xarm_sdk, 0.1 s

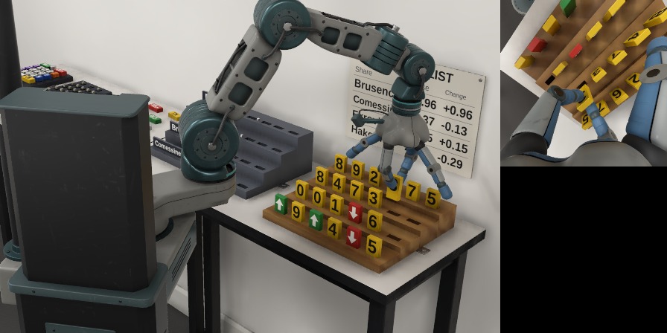R 319 -506 85, 3 4 -100, 82 -58 0, 8, tips 0 -12 157, 124 0 138, 0 15 159, -124 0 138. Base. Camera -1149 -449 764, 90 16 -41, 18 -98 1
arm.set_servo_cartesian([318.5, -505.7, 84.7, 179.8, -2.9, 54.8])
arm.set_gripper_position(41)
arm.move_thumb(0.0, -12.3, 157.1)
arm.move_index(123.8, 0.0, 137.8)
arm.move_middle(0.0, 14.5, 158.9)
arm.move_ring(-123.9, 0.0, 137.8)
base.move(0.0, 0.0, 0.0)

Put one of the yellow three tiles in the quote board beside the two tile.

arm.set_servo_cartesian([330.7, -474.8, 116.7, 180.0, -3.0, 54.9])
arm.set_gripper_position(0)
arm.move_thumb(0.0, -7.7, 155.1)
arm.move_index(123.9, 0.0, 137.7)
arm.move_middle(0.0, 7.7, 155.8)
arm.move_ring(-123.9, 0.0, 137.7)
